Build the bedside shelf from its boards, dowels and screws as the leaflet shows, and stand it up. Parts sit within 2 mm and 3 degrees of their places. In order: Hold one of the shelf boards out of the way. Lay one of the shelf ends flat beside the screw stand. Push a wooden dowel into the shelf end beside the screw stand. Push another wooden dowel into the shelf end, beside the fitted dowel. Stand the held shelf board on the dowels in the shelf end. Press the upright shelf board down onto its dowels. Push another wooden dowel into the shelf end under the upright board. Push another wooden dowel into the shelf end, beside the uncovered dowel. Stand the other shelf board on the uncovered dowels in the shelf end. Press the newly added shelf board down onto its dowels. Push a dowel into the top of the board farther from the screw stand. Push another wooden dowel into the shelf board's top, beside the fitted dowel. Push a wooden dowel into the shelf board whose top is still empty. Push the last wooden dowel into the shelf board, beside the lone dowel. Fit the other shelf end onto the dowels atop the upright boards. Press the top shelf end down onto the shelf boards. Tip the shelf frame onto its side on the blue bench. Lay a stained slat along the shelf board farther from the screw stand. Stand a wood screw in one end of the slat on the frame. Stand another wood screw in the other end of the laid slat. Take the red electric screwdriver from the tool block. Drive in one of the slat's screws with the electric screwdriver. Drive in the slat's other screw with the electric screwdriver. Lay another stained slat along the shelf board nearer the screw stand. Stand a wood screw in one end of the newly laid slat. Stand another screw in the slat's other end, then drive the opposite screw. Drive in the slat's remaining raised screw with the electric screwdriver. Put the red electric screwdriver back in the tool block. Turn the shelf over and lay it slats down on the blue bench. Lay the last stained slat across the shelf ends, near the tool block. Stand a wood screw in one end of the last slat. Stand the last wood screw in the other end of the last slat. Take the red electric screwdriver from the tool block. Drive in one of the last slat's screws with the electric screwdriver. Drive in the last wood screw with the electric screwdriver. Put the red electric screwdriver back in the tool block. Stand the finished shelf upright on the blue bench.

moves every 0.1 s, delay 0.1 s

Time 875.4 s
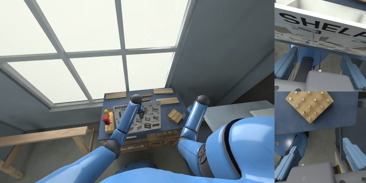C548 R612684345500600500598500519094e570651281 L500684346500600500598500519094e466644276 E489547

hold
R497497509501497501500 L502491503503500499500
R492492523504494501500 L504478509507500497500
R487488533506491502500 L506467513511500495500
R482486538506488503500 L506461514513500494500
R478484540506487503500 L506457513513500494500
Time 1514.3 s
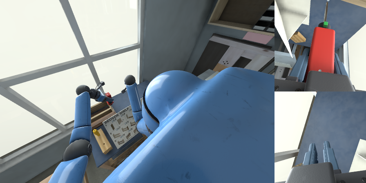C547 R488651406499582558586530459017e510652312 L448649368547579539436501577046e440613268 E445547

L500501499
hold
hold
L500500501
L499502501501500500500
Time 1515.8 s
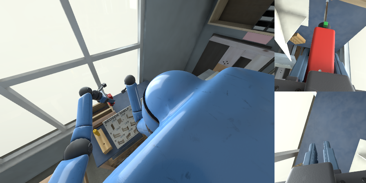C547 R488651406499582558586530459017e510652312 L449654369548579539437500578046e441613269 E445547

L500503499
L500503500
L500504500
L500505500
hold
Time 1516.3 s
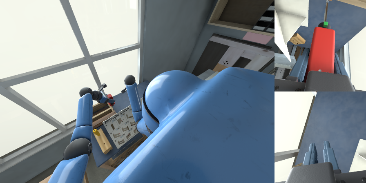C547 R488651406499582558586530460017e510652312 L449655370548579539437499578046e440612270 E445547

hold
hold
hold
hold
hold
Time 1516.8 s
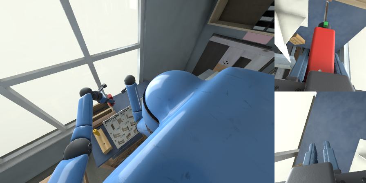C547 R488651406499582558586530459017e510652312 L449655370548579539437500577046e441612270 E445547

L501501498
L501500498
R500500500 L501500499
hold
L501500500
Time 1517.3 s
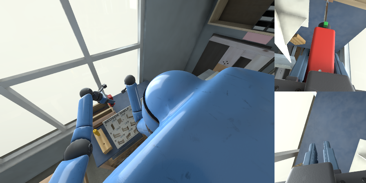C547 R488651406499582558586530459017e510652312 L449655369548579539437500578046e441613269 E445547

L501501500
hold
L500501499
L500502500
hold
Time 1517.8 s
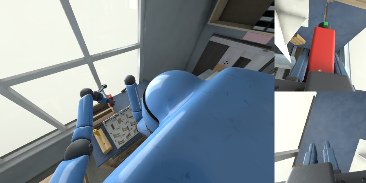C547 R488651406499582558586530459017e510652312 L449656369548579539437500578046e441613269 E445547

L500503500
hold
hold
hold
L500504500
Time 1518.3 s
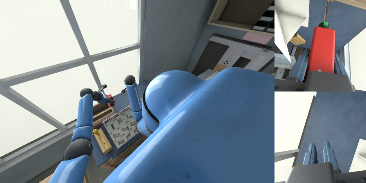C547 R488651406499582558586530460017e510652312 L449656370548579539437500577046e441613269 E445547

hold
L500504500500501501500
hold
hold
hold
